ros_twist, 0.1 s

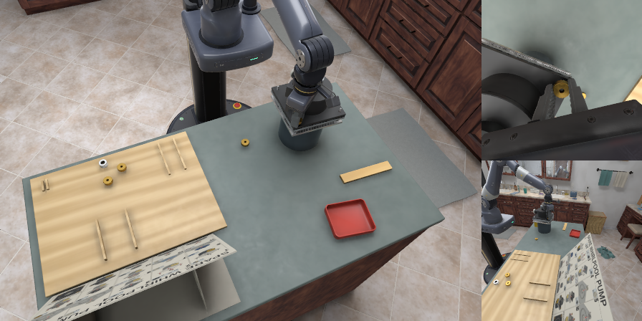R 572 62 1034, 0 0 -100, 64 -77 0, 23. Base. Camera 1114 -317 1782, -51 21 -83, 33 94 3

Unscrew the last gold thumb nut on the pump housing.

twist: {linear: {x: 0.000, y: 0.000, z: 0.000}, angular: {x: 0.00, y: 0.00, z: 2.25}}
gripper: {position: 0.000}
cmd_vel: {linear: {x: 0.000, y: 0.000}, angular: {z: 0.00}}
